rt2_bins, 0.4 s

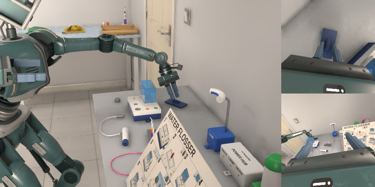R 322 -363 408, 83 54 -13, 54 -84 -4, 110. L 683 313 45, 38 -25 -89, -56 -83 -1, 28. Base. Camera 750 -1146 696, -15 90 -40, 99 16 -1

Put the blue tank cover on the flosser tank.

0 128 128 128 128 128 128 0 132 126 116 128 128 129 191 128 128 128
